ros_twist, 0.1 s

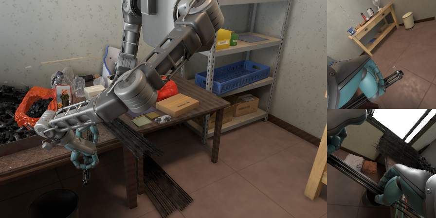R 380 -57 737, 1 -1 -100, 94 -34 1, 25, tips 16 24 125, 22 64 126, 4 64 125, -13 64 121. L 437 117 745, -1 0 -100, 93 -36 -1, 0, tips 18 -38 105, 20 -50 107, 6 -44 73, -10 -41 65. Base. Camera 616 952 1410, -46 -76 -46, -86 52 1

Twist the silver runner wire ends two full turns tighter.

right_twist: {linear: {x: 0.000, y: 0.000, z: 0.000}, angular: {x: 0.00, y: 0.00, z: 0.00}}
right_gripper: {position: 0.010}
right_thumb: {thumb_x: 0.000, thumb_y: 0.000, thumb_z: 0.000}
right_index: {index_x: 0.000, index_y: 0.000, index_z: 0.000}
right_middle: {middle_x: 0.000, middle_y: 0.000, middle_z: 0.000}
right_ring: {ring_x: 0.000, ring_y: 0.000, ring_z: 0.000}
left_twist: {linear: {x: 0.000, y: 0.000, z: 0.000}, angular: {x: 0.00, y: 0.00, z: 0.00}}
left_gripper: {position: 0.000}
left_thumb: {thumb_x: 0.005, thumb_y: -0.017, thumb_z: -0.020}
left_index: {index_x: 0.002, index_y: 0.019, index_z: -0.019}
left_middle: {middle_x: 0.000, middle_y: 0.000, middle_z: -0.016}
left_ring: {ring_x: 0.000, ring_y: 0.000, ring_z: 0.000}
cmd_vel: {linear: {x: 0.000, y: 0.000}, angular: {z: 0.00}}
